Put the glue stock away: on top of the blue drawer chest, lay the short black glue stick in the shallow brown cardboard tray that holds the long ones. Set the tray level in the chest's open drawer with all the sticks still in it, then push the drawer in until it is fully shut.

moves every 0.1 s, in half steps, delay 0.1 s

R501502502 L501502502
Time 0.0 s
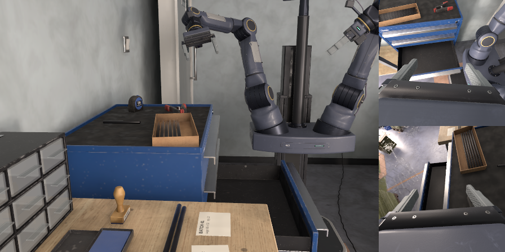C514 R514516609519568429402521495110e569489691 L627514574429567521533506594110e701486632

R498502501497504500500
R491504502496508498493
R481508502493516498500
R470514501489524499487
R463516499485530497500
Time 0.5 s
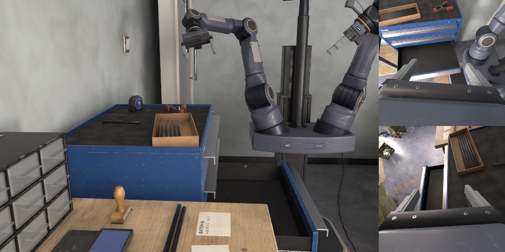C514 R511517609513565425403522502097e570489691 L627514574429567521533505594110e701486632

R459516494485532497494
R453516489484534500500
R450518486486534501493
R449520482486534501500
R447524476485536504493
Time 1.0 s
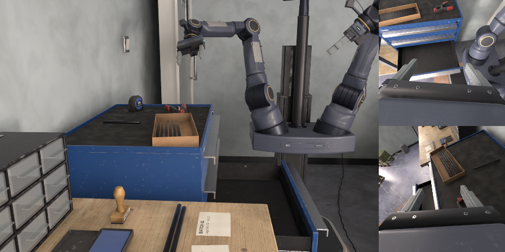C514 R499521606490554416407525527084e573489693 L627514574429567521533506594110e701486632

R445524470487536506500
R444524466488534504493
R441524463489534506500
R440526458491536508493
R438528455491538508500
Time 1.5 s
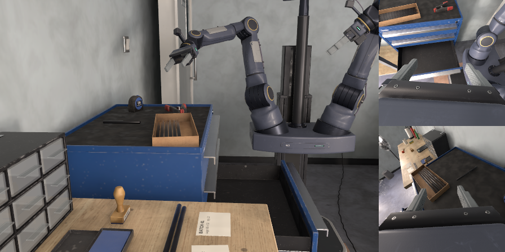C514 R484527597461544419419526553064e571488689 L627514574429567521533506594110e701486632

R438530452494536508492
R438532450496536508500
R436534446498538510492
R445530452499532508500
R457524460499526506500
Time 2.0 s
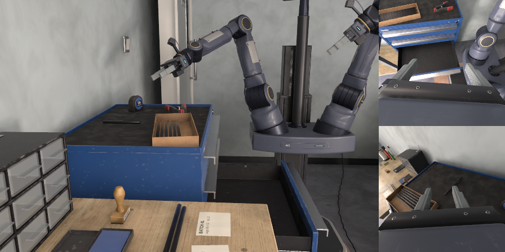C514 R467535585434537435439523576047e561486675 L627514574429567521533506594110e701486632

R462522469501522504500
R466524471504522502491
R457530463504526502500e455516439
R448538455507532502496
R442546457510536500500
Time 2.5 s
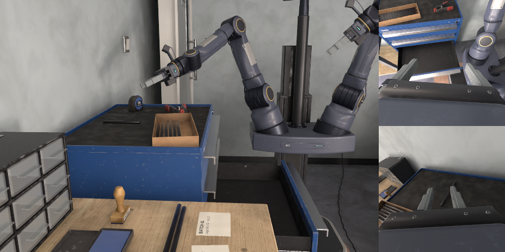C514 R456542575420536453457520588034e551488659 L627514574429567521533506594110e701486632

R447548453512534498500
R451550462512534496500
R454552473512534493500
R462552482513532487500
R466556489513530484500
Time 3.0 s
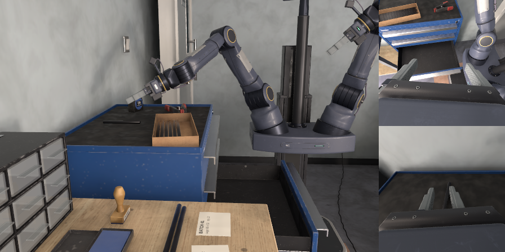C514 R442555565412544485488510599034e537499636 L627514573429567521533506594110e701486632

R473552499512526483500
R481548505510522481500
R489536509507518487500
R495526509505512491500
R498512507
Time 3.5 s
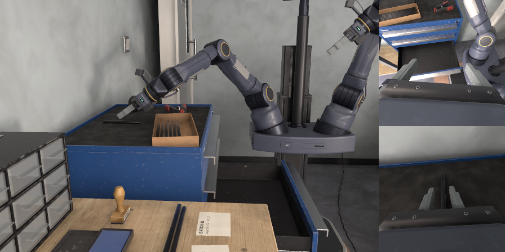C514 R436568565418557507509501600034e530513622 L627514573429567521533505594110e701486632

R498504504500502497500
R501500502
hold
hold
R501504502
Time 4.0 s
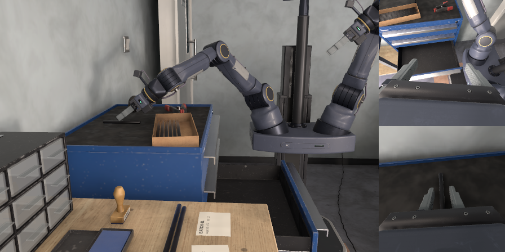C514 R435569566420559509511500599034e529515621 L627514573429567521533505594110e701486632

R501508502
R501512502
R500512500
R500510500
R501510502
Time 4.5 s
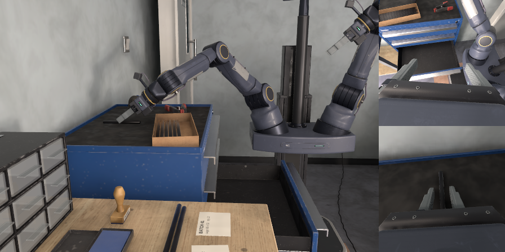C514 R435571565420559509511500599034e528515620 L627514573429567521533505594110e701486632

R503512503
R501512502
R501500502
hold
hold
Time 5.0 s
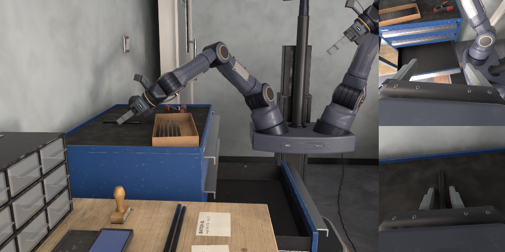C514 R435572565420559509511500599034e528516620 L627514573429567521533505594110e701486632

hold
hold
hold
hold
R501498502500498500466
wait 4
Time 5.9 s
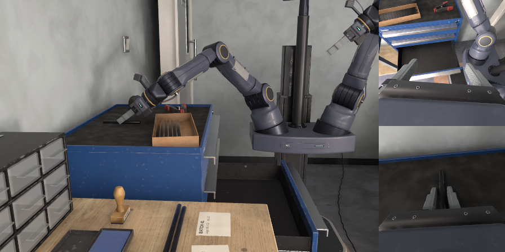C514 R435572565420559508510500599016e528515620 L627514573429567521533505594110e701486632

hold
R501498502
R501486502
R503468503
R503446503
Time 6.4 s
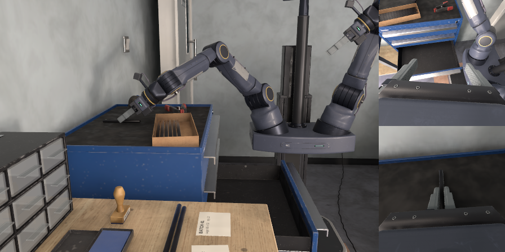C514 R435570565420559508510500599010e528515620 L627514573429567521533505594110e701486632

R501436502
R503456500
R501484502
hold
hold
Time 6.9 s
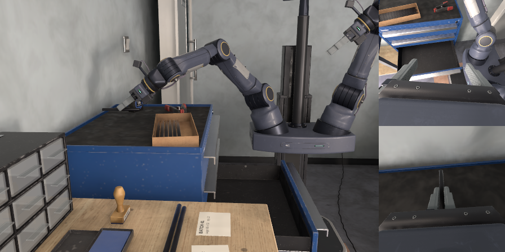C514 R435560565420559508510500600010e530513622 L627514573429567521533505594110e701486632

hold
hold
R503500503
hold
R503500503
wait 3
R507500497500494500500
R514500489500488500500
R520498481500478500500
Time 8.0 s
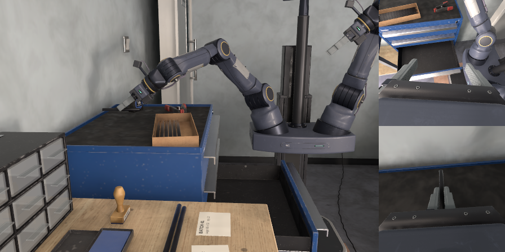C514 R436560565420559507509500600010e530512623 L627514573429567521533505594110e701486632

R527498473500470500500
R532498469498462501500
R535500467498462501500
R535500467500462500500
R536500465500462500500
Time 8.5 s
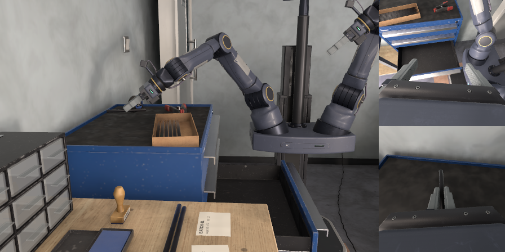C514 R443560558420558485481500598010e532506630 L627514574429567521533505594110e701486632

R538498467500460500500
R538498467500460500500
R536500468500460500500
R538500467500460500500
R539498468500460500500
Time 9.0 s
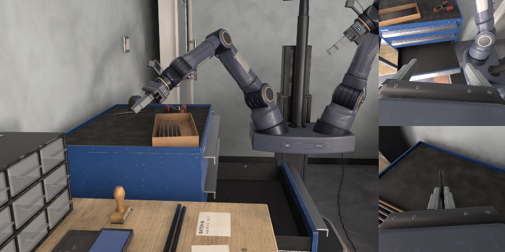C514 R452560548431559458448499585010e532502637 L627514573429567521533505594110e701486632

R539500468499462498500
R540500467499460498500
R542500469500460500500
R540498470500460500500
R542500469500460500500
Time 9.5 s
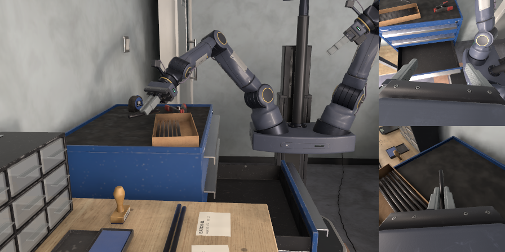C514 R462559539450559436421500562010e527504643 L627514573429567521533505594110e701486632

R540502470500460500500
R541498472500460500500
R541498472500460500500
R541498472498460501500e454560507
R538500477498462501500e456564503
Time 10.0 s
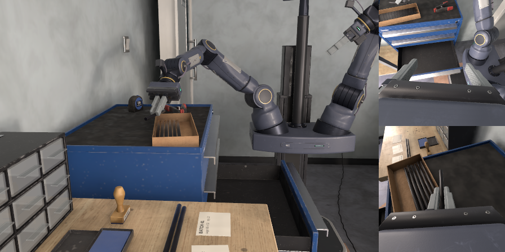C514 R472559531476559423405500530010e517515648 L627514573429567521533505594110e701486632

R532500482500462500500
R532500482500462500500
R530508483498468501500e474556480
R526528484498482501500e480546488
R520548486500492500500
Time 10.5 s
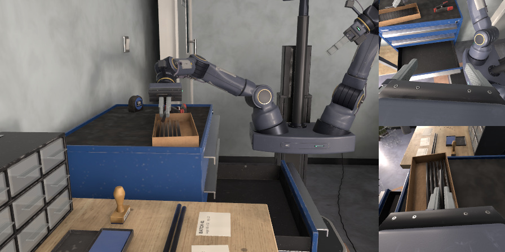C514 R481560525502559419400500498010e507530646 L627514573429567521533505594110e701486632

R512546493
R506532501500500500513
R503518503
hold
hold
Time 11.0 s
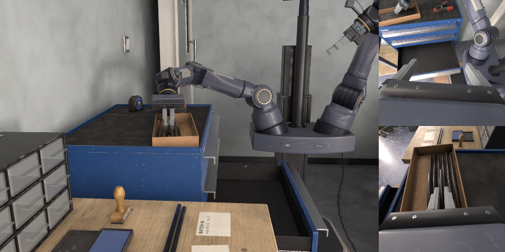C514 R483569523505559419400500494013e505536645 L627514573429568521533505594110e701486632

hold
hold
R501482502
R507464502
R530458502501500502503
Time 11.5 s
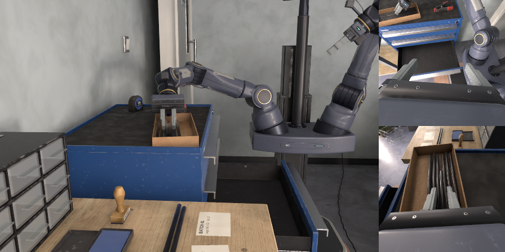C514 R483568523505559419400500494023e505536645 L627514573429568521533505594110e701486632

R555464501503500500500
R577480502504500502500
R583496504504500502500
R569504503503500500500
R545502502
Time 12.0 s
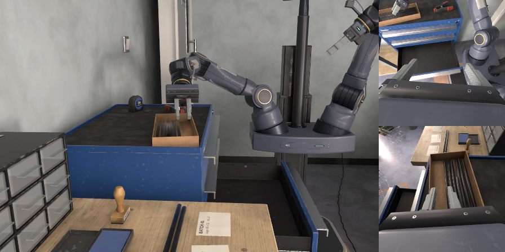C514 R498561524504561421400499494026e510525647 L627514573429567521533505594110e701486632

R523500502502500499500
hold
hold
hold
R503516500
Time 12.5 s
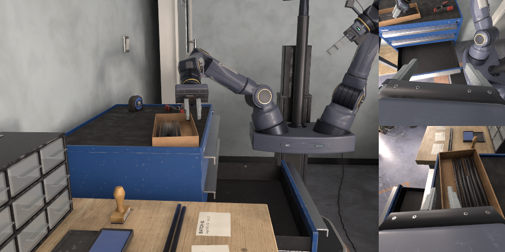C514 R503561524504562421400500495026e512522647 L627514573429567521533505594110e701486632

R504532502500498500500
R503540503
R500534503
R501520502
hold
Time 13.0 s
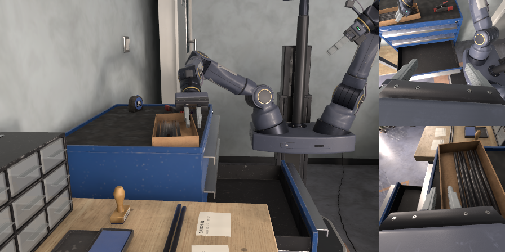C514 R504569524505562422400500494026e510525647 L627514573429567521533505594110e701486632

hold
R501500502500500500474
hold
hold
hold
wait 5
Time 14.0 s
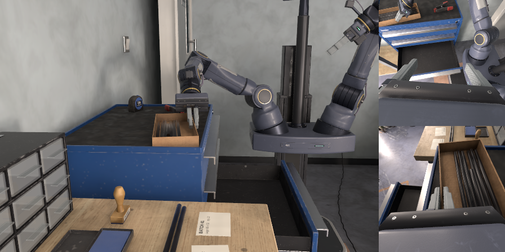C514 R504569524505562422400500494003e510525647 L627514573429567521533505594110e701486632

hold
R501498502
R501488502
R501476502
R503462500498500501500
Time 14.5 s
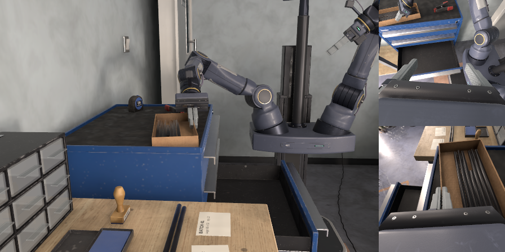C514 R504568524505562422400500494002e510525647 L627514573429567521533505594110e701486632

R503454503e514478501
R503458503
R503470503
hold
hold
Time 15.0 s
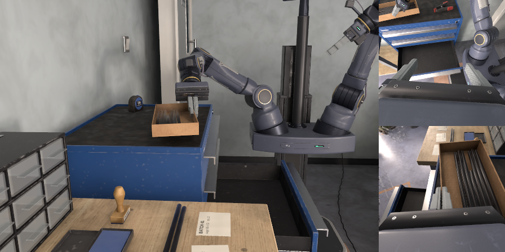C514 R504559524505562421400500494002e512521647 L627514573429567521533505594110e701486632

R501500502
hold
R504498502
R518500503500502503500
R538500505500504503500
R566498505498506501500
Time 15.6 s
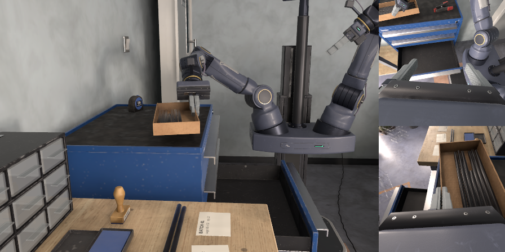C514 R506559524504562421400500495002e513520647 L627514573429568521533505594110e701486632

R586498505498508501500
R600500506500510503500
R606500507501510502500
R610500509501510502500
R610500509498512501500
